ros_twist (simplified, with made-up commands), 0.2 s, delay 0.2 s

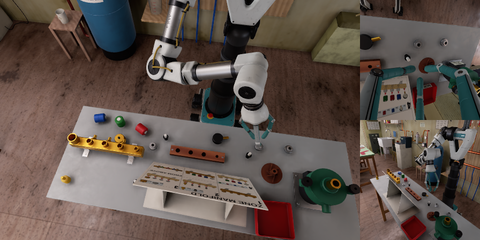R 470 111 165, 13 35 -93, 42 82 38, 24, tips 0 -18 200, 16 9 199, -16 9 200. Base. Camera 825 -108 947, -44 -9 -89, -18 98 -2

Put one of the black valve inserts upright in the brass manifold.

twist: {linear: {x: 0.003, y: -0.015, z: -0.025}, angular: {x: -0.29, y: -0.18, z: 0.20}}
gripper: {position: 0.025}
thumb: {thumb_x: 0.000, thumb_y: 0.000, thumb_z: 0.000}
index: {index_x: 0.000, index_y: 0.000, index_z: 0.000}
middle: {middle_x: 0.000, middle_y: 0.000, middle_z: 0.000}
cmd_vel: {linear: {x: 0.000, y: 0.000}, angular: {z: 0.00}}
